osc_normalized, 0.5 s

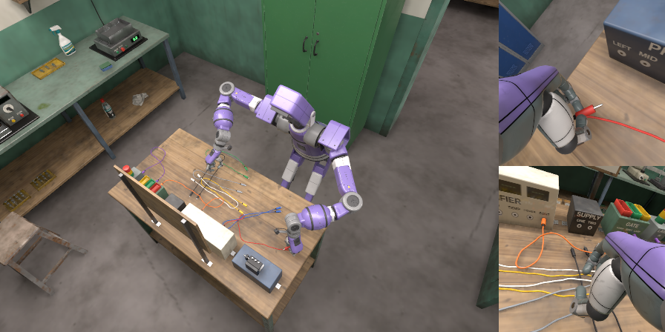R 422 -351 944, 10 22 -97, 91 -42 0, 11, tips 17 28 106, 18 66 108, 7 44 74, -10 40 66. L 552 244 876, -8 -38 -92, -40 -84 38, 0, tips 18 -36 105, 19 -56 107, 7 -45 63, -10 -43 56. Base. Camera 1070 532 2427, -43 -40 -81, -60 80 -8

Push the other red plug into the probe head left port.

[0.000, 0.000, 0.000, 0.000, 0.000, 0.000, 0.77, 0.000, 0.000, 0.000, 0.000, 0.000, 0.000, 0.000, 0.000, 0.000, 0.000, 0.000, 0.000, 0.048, 0.039, -0.009, -0.053, 0.016, 0.565, 1.00, 0.000, 0.000, 0.000, 0.000, 0.000, 0.000, 0.000, 0.000, 0.000, 0.000, 0.000, 0.000, 0.000, 0.000, 0.000]
